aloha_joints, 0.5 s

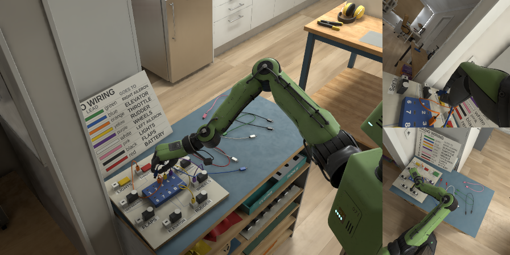R joints -26 106 114 -31 102, 555 -426 1017, 47 -14 -87, 88 -1 48, 1, tips 16 35 124, 16 59 125, 7 45 63, -10 43 56. Torso joints 668. Base. Camera 617 425 1941, -17 -74 -66, -97 26 -4
[-0.457, 1.845, 1.983, -0.533, 1.774, 0.01, 0.016, 0.035, 0.124, 0.016, 0.059, 0.125, 0.007, 0.045, 0.063, -0.010, 0.043, 0.056, 0.668, 0.000, 0.000, 0.000]

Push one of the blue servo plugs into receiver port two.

[-0.547, 2.001, 1.962, -0.517, 1.579, 0.01, 0.017, 0.045, 0.121, 0.017, 0.050, 0.123, 0.007, 0.044, 0.064, -0.010, 0.043, 0.056, 0.668, 0.000, 0.000, 0.000]
